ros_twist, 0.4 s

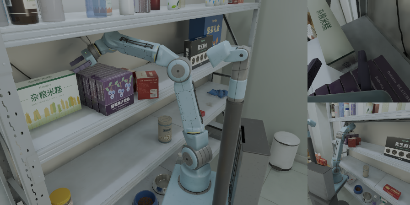R 603 79 612, 68 60 -42, 70 -71 10, 72. Base. Camera -17 860 869, 28 -86 -43, -95 -31 -2

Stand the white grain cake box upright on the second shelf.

twist: {linear: {x: 0.003, y: 0.014, z: -0.035}, angular: {x: -0.34, y: -0.08, z: 0.12}}
gripper: {position: 0.072}
cmd_vel: {linear: {x: 0.000, y: 0.000}, angular: {z: 0.000}}
